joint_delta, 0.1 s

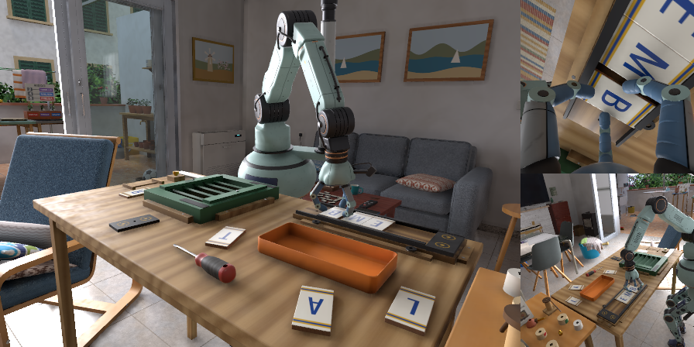R joints -45 38 102 4 39 54, 292 372 25, -17 4 -98, 96 -22 -18, 49, tips 0 -28 134, 31 14 137, -33 14 137. Torso joints 253. Base. Camera 1191 591 319, -87 -45 -21, -47 88 3

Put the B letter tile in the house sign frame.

R492510478501510507486t500498501i494500500m508499499 B500500500
